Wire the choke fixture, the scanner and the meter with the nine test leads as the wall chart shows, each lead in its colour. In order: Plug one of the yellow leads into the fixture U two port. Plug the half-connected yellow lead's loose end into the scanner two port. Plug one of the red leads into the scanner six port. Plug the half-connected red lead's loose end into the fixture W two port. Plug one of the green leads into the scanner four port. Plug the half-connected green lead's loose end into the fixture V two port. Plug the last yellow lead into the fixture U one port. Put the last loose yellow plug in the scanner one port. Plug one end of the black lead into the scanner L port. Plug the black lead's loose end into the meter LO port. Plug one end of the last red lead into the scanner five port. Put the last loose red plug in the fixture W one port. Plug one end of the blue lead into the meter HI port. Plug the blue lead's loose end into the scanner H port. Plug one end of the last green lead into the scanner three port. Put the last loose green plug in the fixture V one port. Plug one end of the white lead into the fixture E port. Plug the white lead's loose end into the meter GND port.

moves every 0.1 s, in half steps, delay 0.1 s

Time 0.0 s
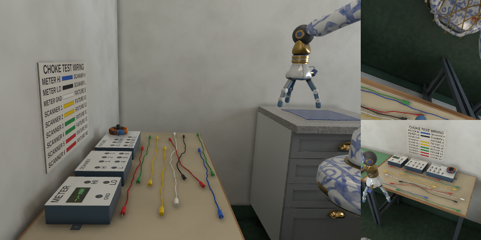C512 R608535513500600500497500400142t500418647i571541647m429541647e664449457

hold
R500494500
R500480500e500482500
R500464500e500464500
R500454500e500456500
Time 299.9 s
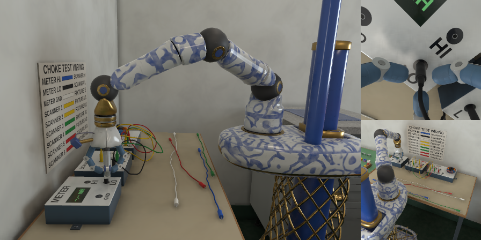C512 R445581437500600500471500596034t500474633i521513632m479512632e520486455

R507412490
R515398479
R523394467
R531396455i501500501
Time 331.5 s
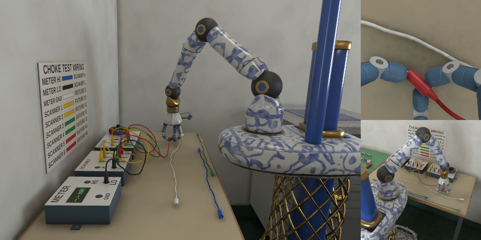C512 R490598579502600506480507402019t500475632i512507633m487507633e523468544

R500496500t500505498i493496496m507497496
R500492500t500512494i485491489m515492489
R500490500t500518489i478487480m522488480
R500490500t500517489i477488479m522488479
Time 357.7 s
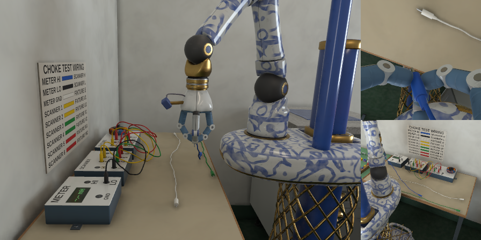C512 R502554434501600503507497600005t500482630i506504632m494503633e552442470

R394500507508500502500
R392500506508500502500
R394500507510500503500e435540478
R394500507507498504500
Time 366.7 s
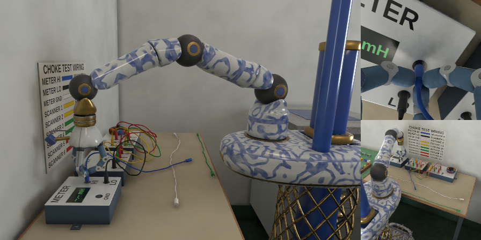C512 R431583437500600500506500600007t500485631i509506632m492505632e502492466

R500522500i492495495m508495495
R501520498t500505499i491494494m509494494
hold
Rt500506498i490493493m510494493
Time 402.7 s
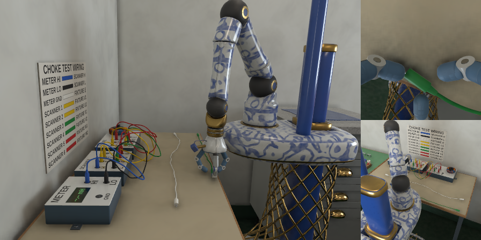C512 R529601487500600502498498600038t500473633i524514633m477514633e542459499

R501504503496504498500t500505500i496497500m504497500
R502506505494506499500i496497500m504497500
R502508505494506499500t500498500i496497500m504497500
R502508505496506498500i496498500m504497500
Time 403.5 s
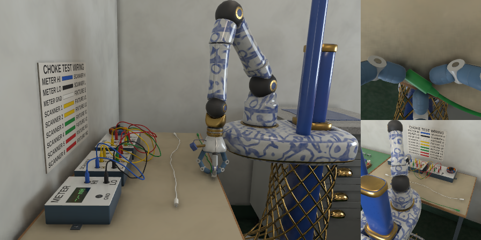C512 R529602487499600493505507600024t500474630i515509633m485509633e538459503

R501506503501500498500i495497500m504497500
Ri500500499m504497500
Ri501501499m505498500
R501502503t500501502i498499499m501500499
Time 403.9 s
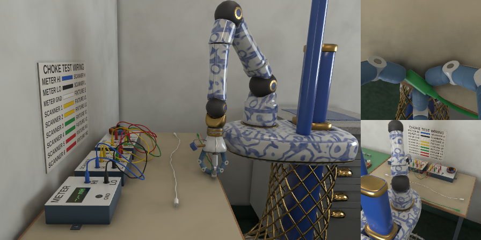C512 R529602487500600492505508600020t500474630i513507633m489506633e538459504

R501494503
R501484503
R499478502
R500480500
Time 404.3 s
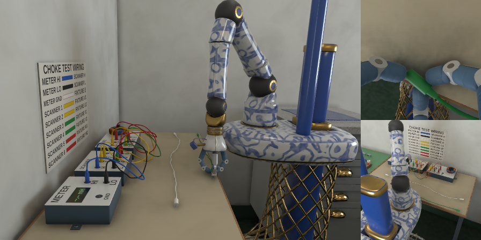C512 R530600487500600493505507600019t500474632i512507633m489506633e539457506

R500488500
Ri499499499
hold
hold
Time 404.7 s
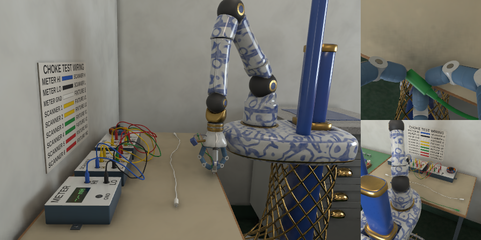C512 R530598488500600493505507600019t500474632i512507633m489506633e540455508

hold
R500496500t500503499i496498498m503499498
R500492500t500507496i490495493m509495494
R500490500t500512493i484491488m515492488
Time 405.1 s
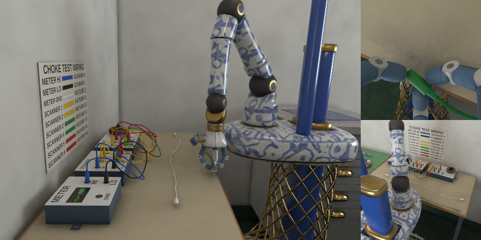C512 R530597488500600493505507600018t500475632i512506633m489506632e541455508

R500490500t500513492i483491486m517491486
R500490500i487493490m513493490
R500492500t500513493i486493491m515492488
R500492500t500514493i484491488m516491488
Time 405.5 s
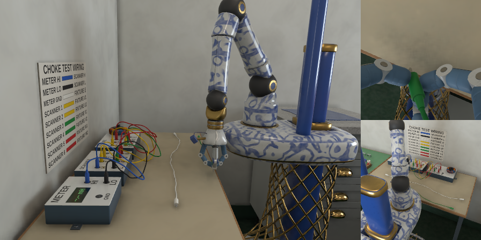C512 R530595487500600493505507600006t500480630i506503629m494503629e542453510

R500492500t500514492i483491486m517491486
R500494500t500514491i483490485m517490485
Rt500515490i482490483m517490484
Rm518490483
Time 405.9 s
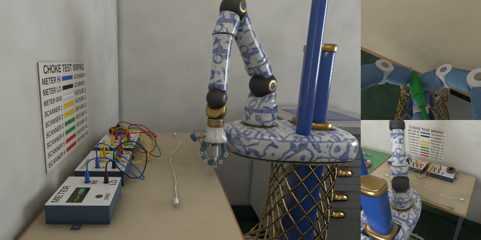C512 R530594487500600493505507600005t500481631i506503630m495503630e543453511

Ri481490482
R500498500i482490483m517490484
R501490503t500513491i484491486m516491486
R501478507t500512492i485492487m514492488
R501460512t500511493i486492489m513493489
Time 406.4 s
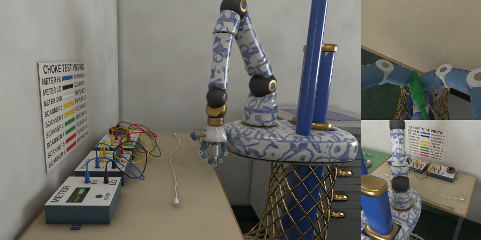C512 R530591488500600493505507600005t500481631i506503631m495503630e544451513

R501442516i487493490m512493490
R500422522502496501500t500510494
R497410528505494503500i488493490m511493491
R488406528506492501500t500509494m511494491
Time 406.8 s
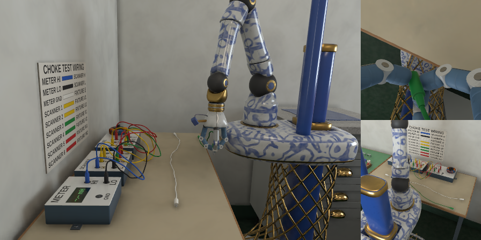C512 R529575493499600494503506600005t500480631i506503631m495503630e559441526

R474408525506490501500i489494491
R453422523506488501500m511494492
R432436519508488502500m510494492
R412458514508488502500
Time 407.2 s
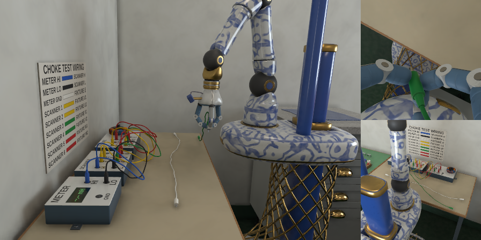C512 R520557498497600498494502600006t500480631i506503631m495503630e571438532

R402478509508486502500
R399492505510484503500
R397496504510484503500
R399500505509484504500e426526496
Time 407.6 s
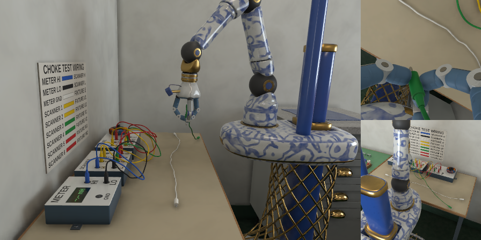C512 R498554500497600504483496598006t500480631i506503631m495503630e556442530

R399500505509484504500
R400500503509484504500
R398502502509484504500
R398500502509484504500
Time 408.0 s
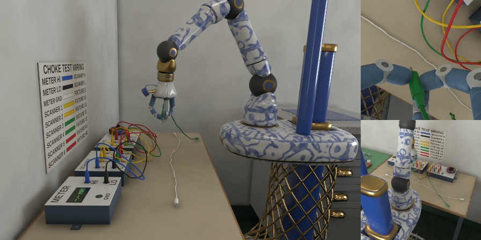C512 R476554501494599510471489595006t500480631i506503631m495503630e541449529

R398500502510484503500
R398500502510486503500
R398502502507486504500
R398506502507486504500
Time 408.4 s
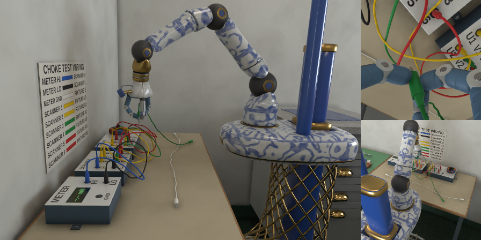C512 R453554502492599515461483591006t500480631i506503631m495503630e526461526

R398514502507486504500
R403530501508486502500
R417550501508488502500
R437572500507490504500
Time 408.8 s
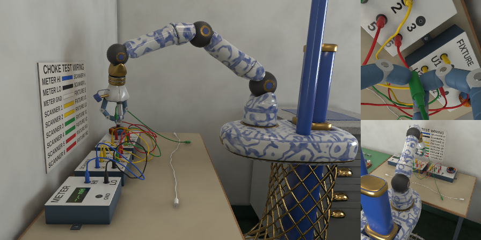C512 R433561503491598519453479585006t500480631i506503631m495503630e512480521

R460586500504490504500e467570490
R481584497503492504500e478552495
R494570499
R501550498
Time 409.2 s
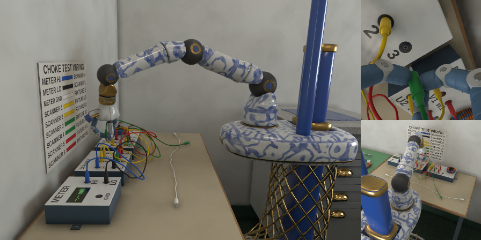C512 R428578504489597522449476583006t500480631i506503631m495503630e507492519

R501530498t500510496i488493492m512494492
R500514500
hold
hold
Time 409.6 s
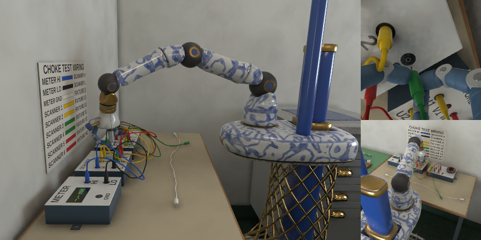C512 R428582504489597521449476583005t500481633i506503632m495503632e506494519

Rt500511493i487493490m512493490
hold
R499504497502500501500
R500510496
R501512494
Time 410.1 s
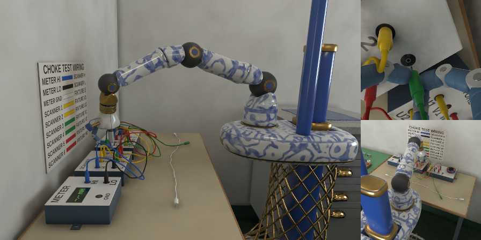C512 R428583503488597522449475582005t500481633i506503632m495503632e506494519

R502510496
R501510498
R500510500
R500510500
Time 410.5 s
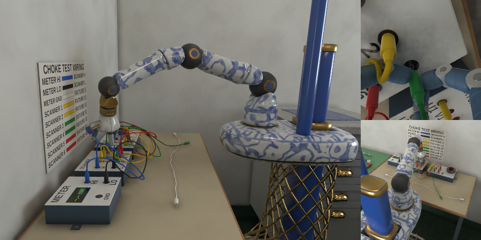C512 R428585503488597522449475582005t500481633i506503632m495503632e506495518

R500508500
R500510500
R500512500
R500514500
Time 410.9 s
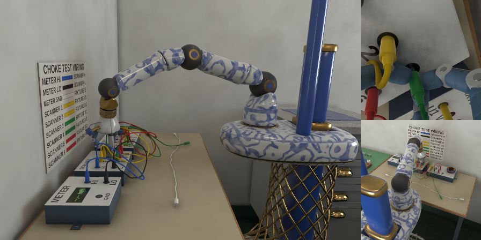C512 R428586503488597522449475582005t500481632i506503632m495503632e506496518

R500514500
R500512500
R500500500500500500500
hold
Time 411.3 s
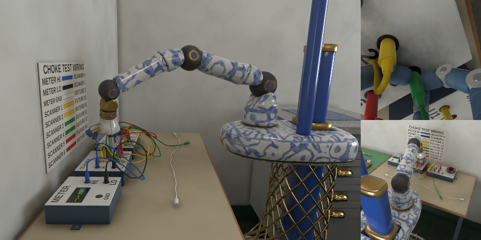C512 R428587503488597521449476583005t500481632i506504632m495503632e506496518

hold
hold
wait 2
Rt500510495
R500500500502500501500t500509495i490494491m510494492
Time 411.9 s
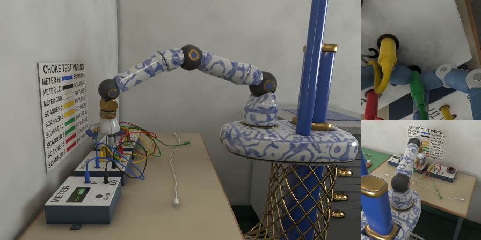C512 R428587503488597521449476583005t500481632i506504632m495503632e506496518

Rt500504498i499499497m501499497
Rt500500499i509505500m491505500
Rt500498500i512506500m488507501
Ri513506501m486507502
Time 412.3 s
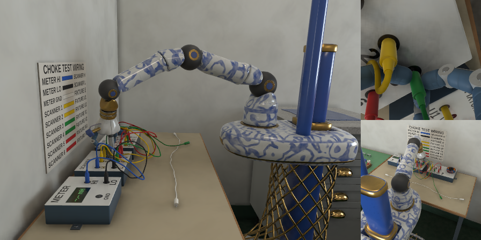C512 R428587503488597522449475582015t500481632i512507632m489507631e506496518

Rt500498501i507504501m492504501
Ri502502501m497501500
Rt500499501
Ri499500500
Rm501500500
R502498496496500498500
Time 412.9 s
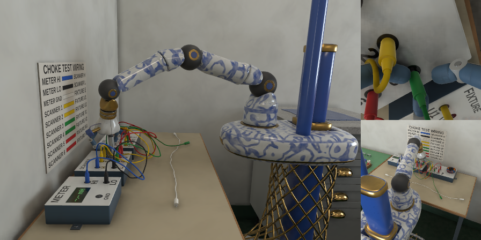C512 R428587503488597522449475582026t500479633i518511633m481510632e506496518

R504496493489500495500
R504492493482500491500
R502484496481500488500
R500478500481500488500t500501500
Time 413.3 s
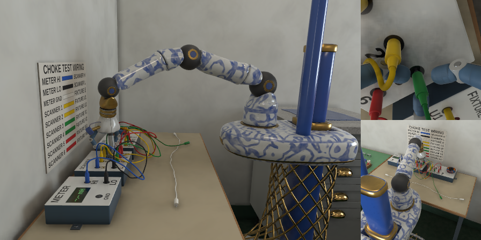C512 R429586501493599512448485584026t500479633i518511633m482511632e505496522

R502478501481500488500i500499500
R502484501487500491500t500505500i496497500m504497500
Rt500505500
R501498498498500499500t500505499i496498500
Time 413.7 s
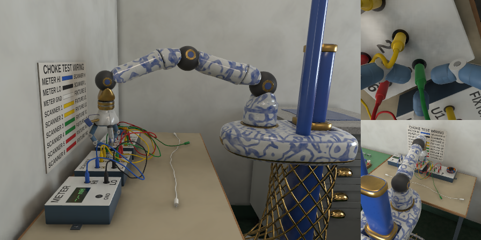C512 R429582501499600501447498585021t500481633i516509633m484509632e504497526

Rt500504499i495498500m504498500
Rt500504500i496498500m504498500
Rt500504500i496497500m504498500
Rt500504500i496497500m504498500
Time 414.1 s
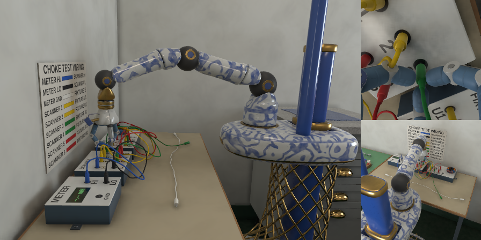C512 R429581501499600501447499585011t500487633i511507633m488507633e504497526

R500502500t500505500i495497500m504498500
Rt500501499i498499499m501499499
Rt500504497i494497496m506497496
R499506502t500505497
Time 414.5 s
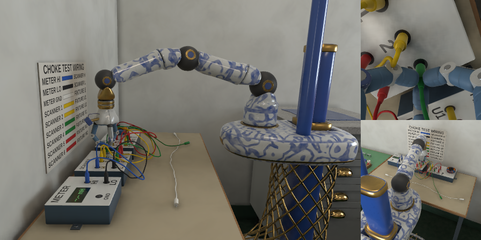C512 R429581501499600501447499585007t500489633i510506633m489506633e504497526

R499510502i494496496
R500514500
R500516500t500504498m506496497
R500520500
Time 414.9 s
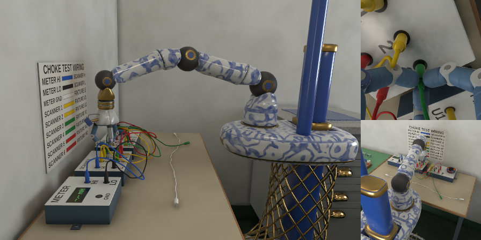C512 R429582501499600501447499585007t500489633i510506633m490506632e504498526

R500522500
R500524500
R502522501
hold
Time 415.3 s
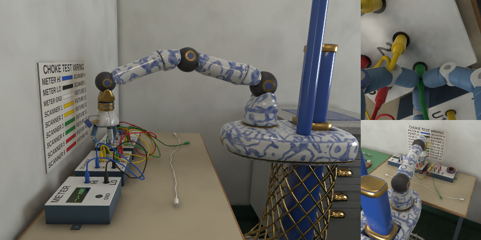C512 R429583501499600501447499585007t500489632i510506632m490506632e504498526

R500522500
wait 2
R500520500i494497497m506497498
R500518500t500499500i499500499m501500500
R500514500t500490501i508505500m493504501
R500512500t500485500i513508500m488507501
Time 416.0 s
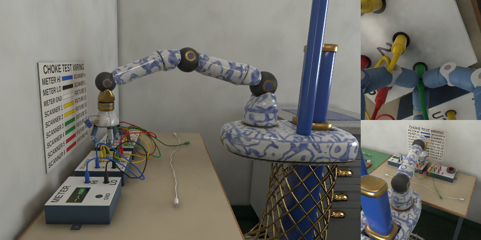C512 R429583501499600501447499585007t500488632i510506632m489506631e504499526

R500508500t500485501i514508501m486508502
R502496501t500488501i509505501m491505501
R500486500t500492500m496502500
R500474500t500495500i501500500
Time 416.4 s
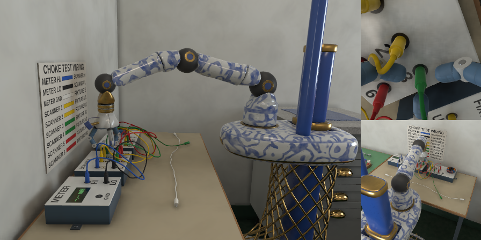C512 R429584501499600501447499585039t500472633i523514633m477513633e504498526

R501452498
R504430500t500501500
R509410500t500503500
R520398501t500504500
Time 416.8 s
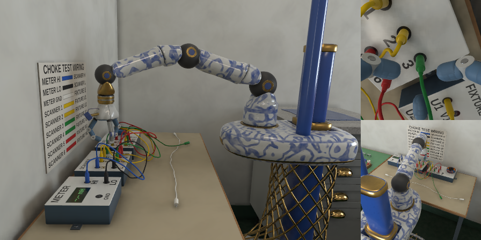C512 R429572501499600501447499585041t500469632i524513633m476513632e506490526

R538398508501490498500t500503500
R557412520501478498500t500502500
R570442544499470497500e554408557
R578476564499464497500e556420566
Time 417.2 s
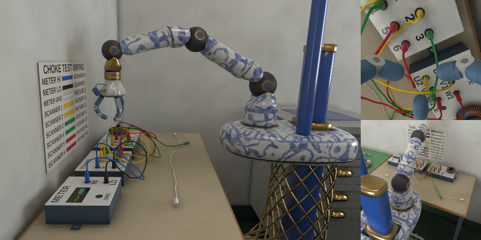C512 R439551504498600501438498578039t500472632i524513633m476513632e517471533

R576500576500460496500e558432563
R573512577502458496500e553448556
R569518577501456498500
R569520577500454496500
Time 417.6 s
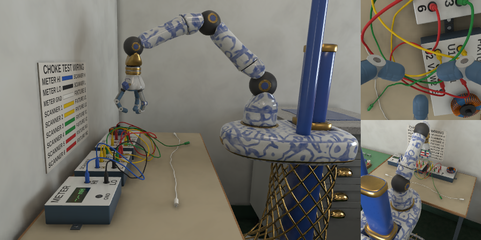C512 R455552520498600501417498556038t500473632i524513633m476513632e529457546

R567518576500452496500
R565518575499450497500
R565520575501452498500
R564520573502452496500
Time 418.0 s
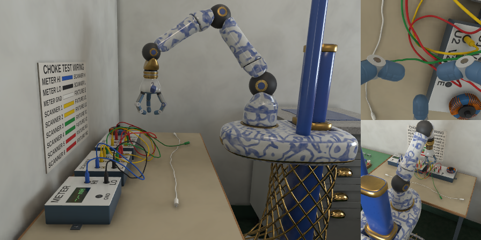C512 R470556536498600500402498522038t500473632i524513633m476513632e541451555

R562518572502452496500
R564518573499450497500
R566518574499450497500e545488536
R565518575501452498500e544492533
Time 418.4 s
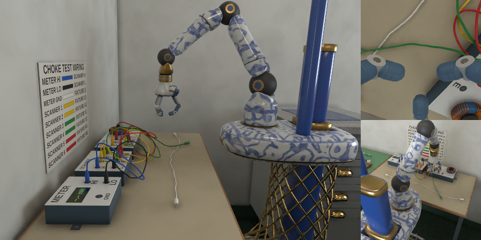C512 R484560552498600499401498484038t500473632i524513633m476513632e551447562

R565522575501454498500e541494530
R564524573501456498500e537496530
R562536569501458498500e528504534
R559552565501460498500e516514544
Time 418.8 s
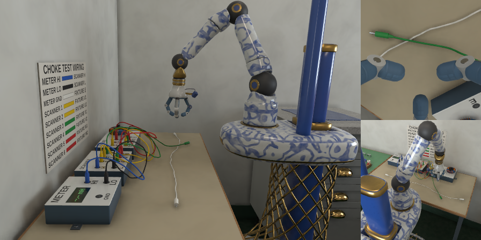C512 R498565569498600499413498451038t500473632i524513633m476513632e559447569

R545570552501464498500
R531584536500468500500
R515582519502478501500
R504570504503486499500
